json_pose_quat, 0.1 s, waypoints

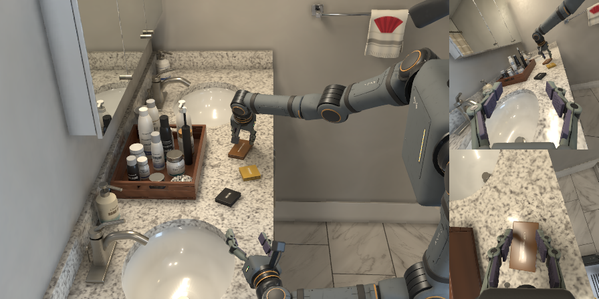R 540 -637 46, 2 -47 -88, -95 25 -16, 46. L 505 -18 139, 35 -94 4, -85 -33 -41, 84. Camera 446 1049 1106, 8 -83 -55, -100 -7 -4
{"right": {"position": [0.540, -0.637, 0.046], "rotation": [0.135, 0.577, -0.780, 0.201], "gripper": 0.046}, "left": {"position": [0.505, -0.018, 0.139], "rotation": [0.280, 0.472, -0.505, 0.666], "gripper": 0.084}}

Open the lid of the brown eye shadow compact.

{"right": {"position": [0.564, -0.626, 0.040], "rotation": [0.107, 0.543, -0.800, 0.234], "gripper": 0.023}, "left": {"rotation": [0.278, 0.474, -0.507, 0.664]}}
